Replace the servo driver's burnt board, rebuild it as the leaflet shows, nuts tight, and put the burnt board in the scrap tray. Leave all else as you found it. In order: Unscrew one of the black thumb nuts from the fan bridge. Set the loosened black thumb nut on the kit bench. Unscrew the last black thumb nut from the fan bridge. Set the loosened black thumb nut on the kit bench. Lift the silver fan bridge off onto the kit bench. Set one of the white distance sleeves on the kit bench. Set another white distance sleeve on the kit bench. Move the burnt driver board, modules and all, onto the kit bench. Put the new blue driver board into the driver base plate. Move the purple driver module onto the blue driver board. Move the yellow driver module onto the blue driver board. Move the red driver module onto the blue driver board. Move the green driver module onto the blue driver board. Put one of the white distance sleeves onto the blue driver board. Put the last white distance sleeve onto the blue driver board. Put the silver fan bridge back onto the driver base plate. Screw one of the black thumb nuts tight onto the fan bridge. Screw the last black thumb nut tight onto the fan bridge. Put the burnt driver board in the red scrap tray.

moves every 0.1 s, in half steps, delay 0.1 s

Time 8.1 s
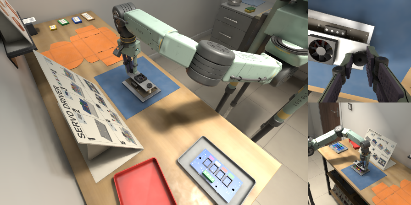C551 R476622399500600499409500542023e537563332

R500500500500390502500
R500500500500398500500
R500500500500436500500
R500500500500478500500
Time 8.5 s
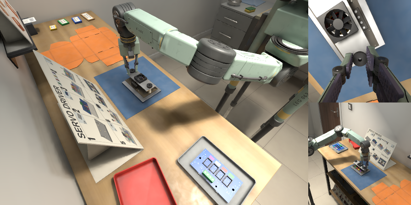C551 R476622399500600499404500473023e537561332

hold
hold
R500500500500502502510
R500500500500512502500
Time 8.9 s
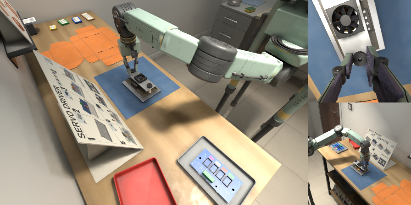C551 R476622399500600499407500463023e537561333

R500500500500548500500
R500500500498584500500
R500500500498602500500
R500500500500608498500
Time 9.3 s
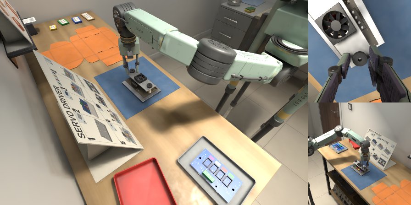C551 R476622399499600499400499497033e537562332

R500500498500610498500
R500500500500610500500
R500500500500608500500
R500500500500610500500
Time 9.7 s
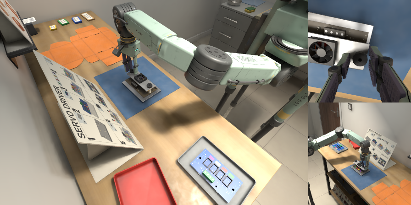C551 R476622399499600499437500578033e535568331

R498500500498610500500
R500500500498610500500
R500500502500608500500
R500500500500610498500
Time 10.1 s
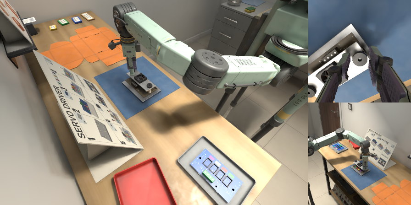C551 R476622399499600499504501600033e535570331

R500502500498610498500
R498500500500608500500e494520500
R500500500500608500500
R500500500500608500500
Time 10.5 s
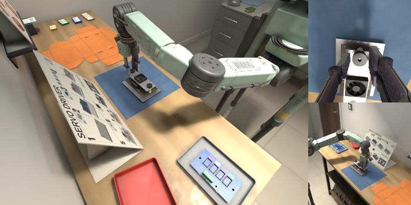C551 R476622399499600499577501564033e534574331

R500500500500608500500
R500500500498608498500
R500500500498608498500
R500500500500608500500
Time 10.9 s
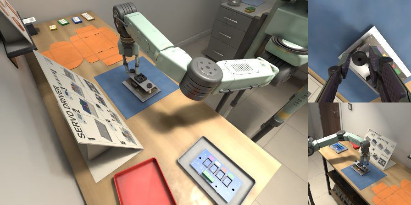C551 R476622399500600499599500487033e533576331

R500500500500608500500
R500500500500608500500
R500500502500610498500
R500502500498608498500e502488502
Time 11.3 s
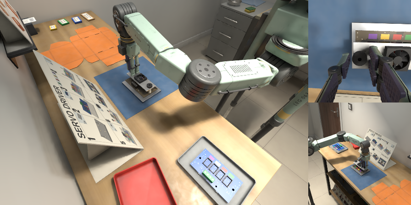C551 R476622399499600500558500418033e533578331

R500502500498608500500
R502498500500608500500
R500500500500608498500
R500500500500600498500
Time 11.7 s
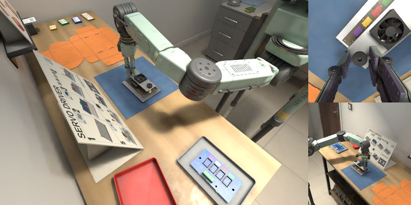C551 R476622399499600499479499402033e533577331

R500500500500564500500
R500500500500522500500
hold
hold
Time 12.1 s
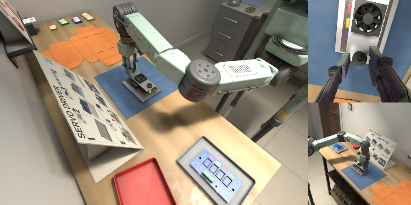C551 R476622399500600499435499424033e532578331

R500500500500496500488
R500500500500488500500
R500500500500454500500
R500500500500416502500
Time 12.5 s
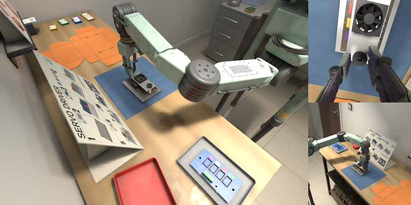C551 R476622399500600499439499421028e532578331

R500500500500398502500
R500500498500392500500
R500500498500390500497
R500500498500390500500
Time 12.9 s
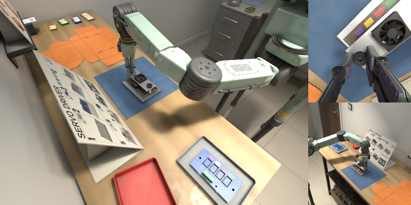C551 R476622399500600499515499401024e533575331

R500500498500390500500
R500500498500392500500
R500500498500390502500
R500500498500392502500
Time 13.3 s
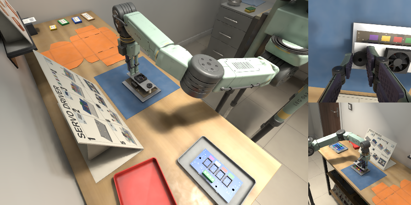C551 R476622399500600499577500437024e534573331

R500500498500388500500
R500500500500388500500
R500500500500390500500
R500500500500392502500
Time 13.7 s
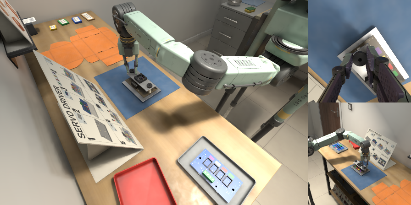C551 R475622399500600499597500524024e535569331

R500500500500390502500
R500500500500388500500
R500500500500390500500
R500500500500390502500
